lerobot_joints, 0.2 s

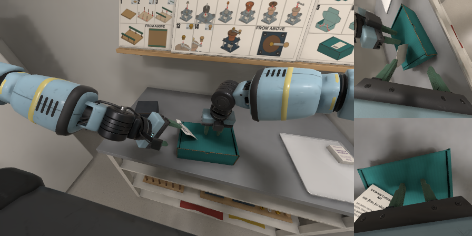R joints 129 12 -119 87 101 -63 63, 543 -43 103, 15 2 -99, 11 -99 0, 40. L joints 140 48 -132 135 38 -33 -18, 453 112 147, 51 -51 -69, -48 49 -73, 79. Torso joints 448. Base. Head 14 44. Camera 169 20 517, 70 17 -69, 24 -97 0
{"right_j1.pos": 128.8, "right_j2.pos": 12.3, "right_j3.pos": -118.9, "right_j4.pos": 86.8, "right_j5.pos": 101.3, "right_j6.pos": -62.8, "right_j7.pos": 63.3, "right_grip.pos": 36, "left_j1.pos": 139.6, "left_j2.pos": 47.7, "left_j3.pos": -131.8, "left_j4.pos": 135.0, "left_j5.pos": 38.4, "left_j6.pos": -33.1, "left_j7.pos": -18.4, "left_grip.pos": 72, "t1.pos": 448.5, "forward.pos": 0.0, "left.pos": 0.0, "turn_left.pos": 0.0, "pan.pos": 13.9, "tilt.pos": 43.5}

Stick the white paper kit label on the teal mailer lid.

{"right_j1.pos": 129.2, "right_j2.pos": 12.6, "right_j3.pos": -119.9, "right_j4.pos": 88.5, "right_j5.pos": 100.9, "right_j6.pos": -61.8, "right_j7.pos": 64.5, "right_grip.pos": 36, "left_j1.pos": 153.6, "left_j2.pos": 43.2, "left_j3.pos": -144.0, "left_j4.pos": 130.8, "left_j5.pos": 59.6, "left_j6.pos": -23.2, "left_j7.pos": -33.7, "left_grip.pos": 91, "t1.pos": 446.7, "forward.pos": 0.1, "left.pos": -0.1, "turn_left.pos": 0.0, "pan.pos": 13.7, "tilt.pos": 43.6}
